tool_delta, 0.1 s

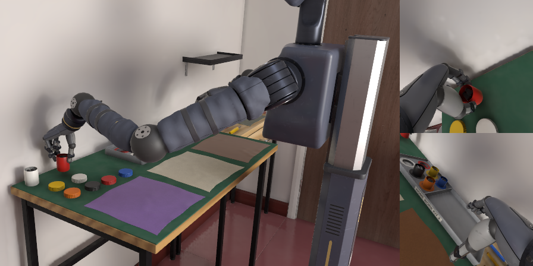R 63 419 1584, -29 96 2, -95 -29 7, 96, tips 15 -12 123, 21 106 124, 4 106 125, -13 107 122, -28 104 102. L -420 482 1154, 0 100 1, 93 0 -37, 32, tips 15 -22 124, 24 -68 125, 6 -69 125, -10 -41 57, -22 -41 52. Base. Camera 541, 2 31 95, 100 -5 0

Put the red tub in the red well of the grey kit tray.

R500500500t500500500 L501500477500500500485t502480495i498510497m499509497r500499499l500500500 B500500500
